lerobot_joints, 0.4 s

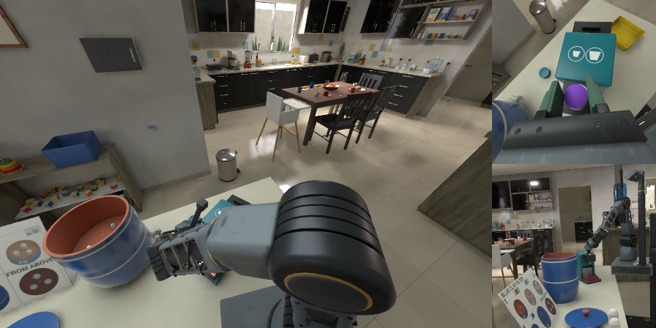R joints -61 5 131 -62 62 -52, 350 215 280, 70 -35 -63, -46 -89 -1, 39. Torso joints 470. Base. Camera 24 148 780, 77 -17 -62, -22 -98 0
{"j1.pos": -60.5, "j2.pos": 4.6, "j3.pos": 130.9, "j4.pos": -62.1, "j5.pos": 61.8, "j6.pos": -51.7, "grip.pos": 42, "t1.pos": 469.8, "forward.pos": 0.0, "left.pos": 0.0, "turn_left.pos": 0.0}

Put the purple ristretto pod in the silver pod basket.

{"j1.pos": -60.6, "j2.pos": 6.6, "j3.pos": 131.7, "j4.pos": -63.5, "j5.pos": 60.6, "j6.pos": -48.9, "grip.pos": 31, "t1.pos": 469.8, "forward.pos": 0.2, "left.pos": 0.0, "turn_left.pos": 0.0}
